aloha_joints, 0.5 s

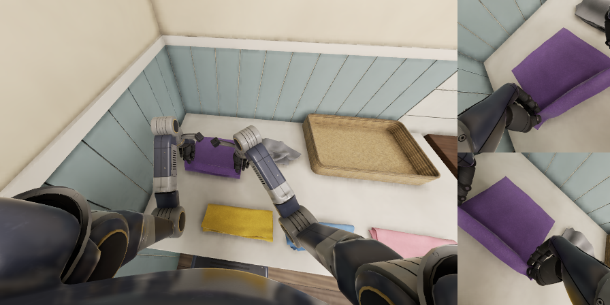R joints -14 30 -26 88 5 -102 38, 435 20 73, -37 2 -93, 93 4 -37, 0, tips 14 37 125, 22 52 125, 4 52 125, -13 47 122, -28 49 109. L joints 2 22 7 98 2 -105 -11, 449 236 74, -38 -1 -93, -93 6 37, 2, tips 15 -36 125, 22 -52 126, 4 -54 125, -12 -47 122, -27 -49 110. Torso joints 611. Base. Head 8 55. Camera 105 11 662, 57 8 -82, 14 -99 0
[0.041, 0.376, 0.128, 1.707, 0.039, -1.828, -0.195, 0.02, 0.015, -0.036, 0.125, 0.022, -0.052, 0.126, 0.004, -0.054, 0.125, -0.012, -0.047, 0.122, -0.027, -0.049, 0.110, -0.242, 0.527, -0.451, 1.537, 0.090, -1.782, 0.668, 0.00, 0.014, 0.037, 0.125, 0.022, 0.052, 0.125, 0.004, 0.052, 0.125, -0.013, 0.047, 0.122, -0.028, 0.049, 0.109, 0.611, 0.000, 0.000, 0.000, 0.139, 0.958]

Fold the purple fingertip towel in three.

[0.042, 0.568, 0.101, 1.350, -0.020, -1.867, -0.176, 0.00, 0.017, -0.054, 0.119, 0.020, -0.042, 0.122, 0.004, -0.049, 0.123, -0.012, -0.048, 0.122, -0.028, -0.050, 0.110, -0.259, 0.696, -0.374, 1.186, 0.240, -1.778, 0.595, 0.00, 0.016, 0.051, 0.120, 0.021, 0.045, 0.122, 0.005, 0.047, 0.123, -0.013, 0.047, 0.122, -0.028, 0.049, 0.109, 0.611, 0.000, 0.000, 0.000, 0.139, 0.957]
